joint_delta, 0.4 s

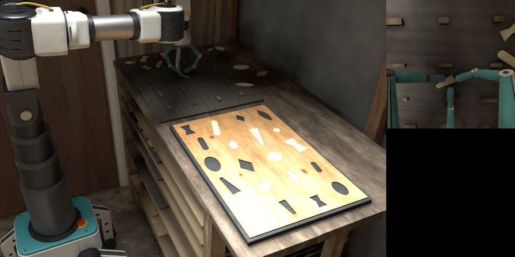R joints 88 2 -97 77 87 -84 19, 596 127 1, -2 -3 -100, 54 84 -4, 25, tips 0 -19 168, 17 9 168, -16 9 167. Torso joints 337. Base. Camera 32 -1200 716, 35 75 -56, 91 -42 0

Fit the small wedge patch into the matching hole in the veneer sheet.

R488498494494490509498499t500500500i500500500m500500500
